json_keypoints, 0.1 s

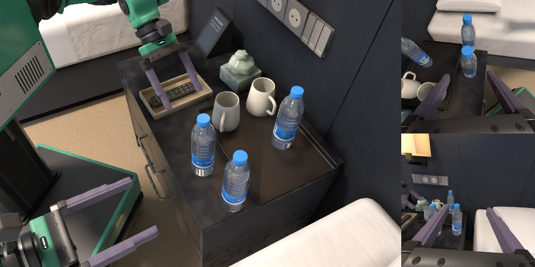R 473 -157 329, 64 76 -10, 76 -65 -3, 80. L 415 178 228, 56 -34 -75, -51 -86 0, 80. Camera 633 -335 789, -20 59 -79, 95 32 0
{"right": {"points": [395.3, -247.8, 340.5, 434.5, -124.2, 330.2, 510.6, -189.1, 327.4]}, "left": {"points": [347.3, 219.0, 318.7, 389.3, 135.6, 228.3, 440.6, 221.4, 228.1]}}

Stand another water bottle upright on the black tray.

{"right": {"points": [395.2, -247.8, 340.5, 434.4, -124.3, 330.2, 510.5, -189.2, 327.5]}, "left": {"points": [346.8, 219.3, 318.9, 388.7, 135.9, 228.4, 440.0, 221.7, 228.3]}}
